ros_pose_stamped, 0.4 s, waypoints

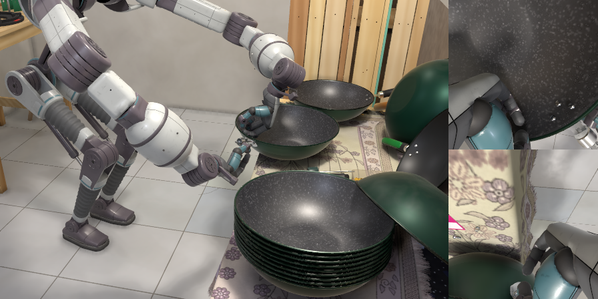R 752 -97 616, 28 90 32, -23 39 -89, 3, tips 24 41 134, 27 74 135, 9 55 93. L 687 -14 646, -69 -60 -40, -7 -50 86, 1, tips 24 -43 133, 26 -75 136, 9 -54 93. Base. Camera 1251 -1411 1347, -36 81 -46, 91 42 2
right_pose: {position: {x: 0.7515, y: -0.0973, z: 0.6162}, orientation: {x: -0.554, y: 0.183, z: 0.014, w: 0.812}}
right_gripper: {position: 0.0035}
right_thumb: {thumb_x: 0.0236, thumb_y: 0.0406, thumb_z: 0.1342}
right_index: {index_x: 0.0266, index_y: 0.0743, index_z: 0.1355}
right_middle: {middle_x: 0.0087, middle_y: 0.0546, middle_z: 0.0927}
left_pose: {position: {x: 0.6870, y: -0.0140, z: 0.6459}, orientation: {x: 0.808, y: -0.216, z: -0.309, w: 0.452}}
left_gripper: {position: 0.0006}
left_thumb: {thumb_x: 0.0240, thumb_y: -0.0435, thumb_z: 0.1331}
left_index: {index_x: 0.0264, index_y: -0.0749, index_z: 0.1361}
left_middle: {middle_x: 0.0089, middle_y: -0.0541, middle_z: 0.0928}
base: {forward: 0.0000, left: 0.0000, turn_left: 0.000}

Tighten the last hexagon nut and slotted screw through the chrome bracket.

right_pose: {position: {x: 0.7483, y: -0.1031, z: 0.6076}, orientation: {x: -0.571, y: 0.186, z: -0.004, w: 0.800}}
right_gripper: {position: 0.0019}
right_thumb: {thumb_x: 0.0243, thumb_y: 0.0418, thumb_z: 0.1337}
right_index: {index_x: 0.0265, index_y: 0.0741, index_z: 0.1353}
right_middle: {middle_x: 0.0087, middle_y: 0.0547, middle_z: 0.0929}
left_pose: {position: {x: 0.6871, y: -0.0144, z: 0.6456}, orientation: {x: 0.808, y: -0.216, z: -0.309, w: 0.453}}
left_gripper: {position: 0.0003}
left_thumb: {thumb_x: 0.0241, thumb_y: -0.0438, thumb_z: 0.1332}
left_index: {index_x: 0.0266, index_y: -0.0729, index_z: 0.1358}
left_middle: {middle_x: 0.0089, middle_y: -0.0549, middle_z: 0.0926}
base: {forward: 0.0000, left: -0.0001, turn_left: 0.000}
